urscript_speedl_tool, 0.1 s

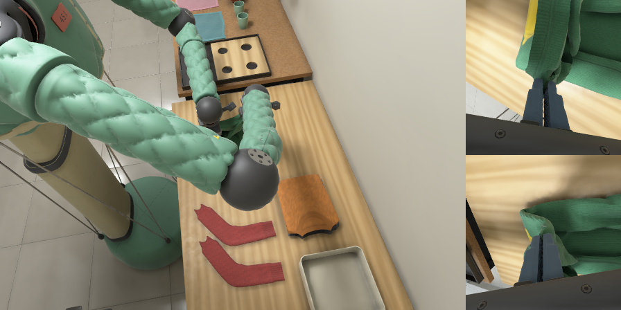R -1 950 807, -14 92 36, 25 39 -89, 2. L -141 952 767, -7 92 38, 26 39 -89, 4. Base. Camera 1073, -5 83 56, 100 6 0

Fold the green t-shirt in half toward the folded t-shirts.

speedl(in_tool([-0.003, 0.067, -0.002, 0.06, 0.02, -0.01]), a=5) # right
rq_move(248) # right
speedl(in_tool([0.004, 0.070, -0.001, 0.10, -0.01, 0.00]), a=5) # left
rq_move(246) # left
set_base([0.000, 0.000, 0.00])
